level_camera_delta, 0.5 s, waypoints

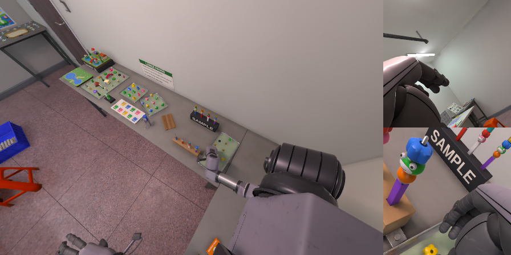R 119 923 299, 0 100 0, 15 0 99, 30, tips 15 25 125, 22 69 126, 5 69 125, -11 41 66, -27 37 59. L -378 599 -125, -77 61 19, 58 79 -19, 96, tips 15 12 123, 26 -105 124, 5 -106 125, -16 -106 122, -40 -102 103. Base. Camera 983, 0 87 50, 100 0 0

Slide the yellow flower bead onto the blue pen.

R500539501500500500499t500500500i500499500m500500500r500500500l500500500 L500500500500499499500 B500500500
